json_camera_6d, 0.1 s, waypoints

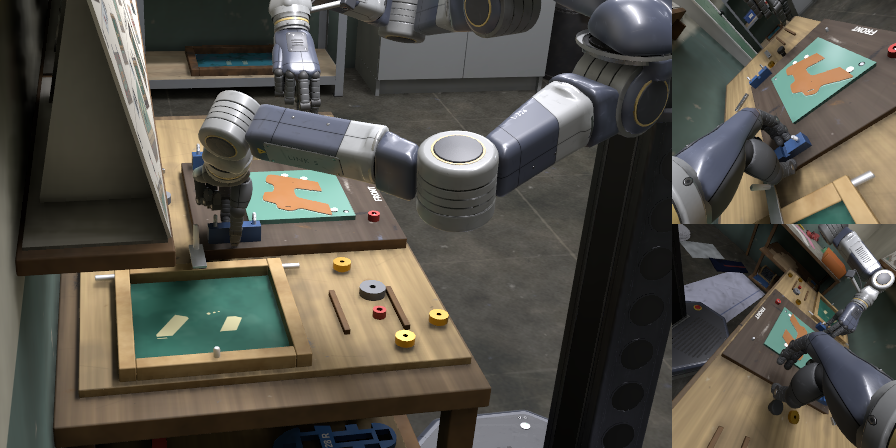R -55 -190 1719, -5 89 46, 20 45 -87, 30, tips 15 25 124, 24 70 126, 6 69 125, -10 40 66, -22 39 59. L -148 7 1460, -5 89 46, 18 46 -87, 29, tips 15 -25 124, 24 -69 125, 6 -69 125, -10 -41 60, -22 -40 54. Base. Camera 727, 5 -89 -46
{"right": {"position": [-0.055, -0.190, 1.719], "rotation": [0.978, -0.051, 0.202, 0.203, 0.455, -0.867], "gripper": 0.030, "thumb": [0.015, 0.025, 0.124], "index": [0.024, 0.070, 0.126], "middle": [0.006, 0.069, 0.125], "ring": [-0.010, 0.040, 0.066], "little": [-0.022, 0.039, 0.059]}, "left": {"position": [-0.148, 0.007, 1.460], "rotation": [0.982, -0.038, 0.187, 0.183, 0.459, -0.869], "gripper": 0.029, "thumb": [0.015, -0.025, 0.124], "index": [0.024, -0.069, 0.125], "middle": [0.006, -0.069, 0.125], "ring": [-0.010, -0.041, 0.060], "little": [-0.022, -0.040, 0.054]}, "base": [0.000, 0.000, 0.000]}

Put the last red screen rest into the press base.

{"right": {"position": [-0.055, -0.191, 1.719], "rotation": [0.978, -0.051, 0.202, 0.203, 0.455, -0.867], "gripper": 0.030, "thumb": [0.015, 0.026, 0.124], "index": [0.024, 0.070, 0.126], "middle": [0.006, 0.069, 0.125], "ring": [-0.010, 0.040, 0.066], "little": [-0.021, 0.039, 0.059]}, "left": {"position": [-0.148, 0.007, 1.460], "rotation": [0.980, -0.041, 0.193, 0.190, 0.462, -0.866], "gripper": 0.030, "thumb": [0.015, -0.024, 0.124], "index": [0.024, -0.069, 0.125], "middle": [0.006, -0.069, 0.125], "ring": [-0.010, -0.041, 0.064], "little": [-0.021, -0.039, 0.058]}, "base": [0.000, 0.000, 0.000]}
